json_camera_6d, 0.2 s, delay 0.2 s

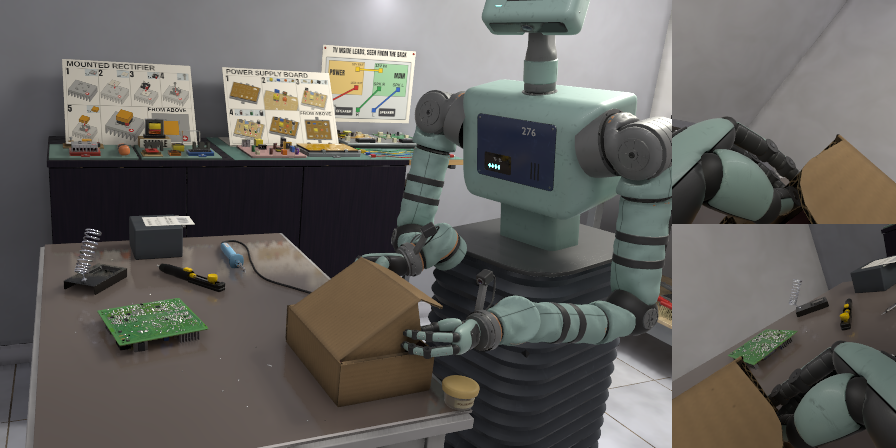R 35 114 1149, -49 55 -67, -86 -17 48, 3, tips 12 32 104, 19 48 107, 3 47 106. L 114 169 970, -100 -3 5, 6 -25 97, 1, tips 12 -35 103, 19 -47 105, 0 -50 108. Base. Camera 513, 7 -96 -27
{"right": {"position": [0.035, 0.114, 1.149], "rotation": [-0.152, -0.814, -0.561, -0.859, -0.173, 0.483], "gripper": 0.003, "thumb": [0.012, 0.032, 0.104], "index": [0.019, 0.048, 0.107], "middle": [0.003, 0.047, 0.106]}, "left": {"position": [0.114, 0.169, 0.970], "rotation": [0.014, -0.967, -0.255, 0.058, -0.254, 0.965], "gripper": 0.001, "thumb": [0.012, -0.035, 0.103], "index": [0.019, -0.047, 0.105], "middle": [0.000, -0.050, 0.108]}, "base": [0.000, 0.000, 0.000]}

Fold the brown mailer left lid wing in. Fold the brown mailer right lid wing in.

{"right": {"position": [0.034, 0.116, 1.150], "rotation": [-0.144, -0.805, -0.576, -0.891, -0.148, 0.430], "gripper": 0.006, "thumb": [0.012, 0.031, 0.104], "index": [0.019, 0.050, 0.107], "middle": [0.003, 0.049, 0.106]}, "left": {"position": [0.112, 0.175, 0.968], "rotation": [-0.003, -0.965, -0.262, 0.131, -0.261, 0.957], "gripper": 0.004, "thumb": [0.012, -0.033, 0.104], "index": [0.019, -0.049, 0.105], "middle": [0.000, -0.052, 0.108]}, "base": [0.000, 0.000, 0.000]}
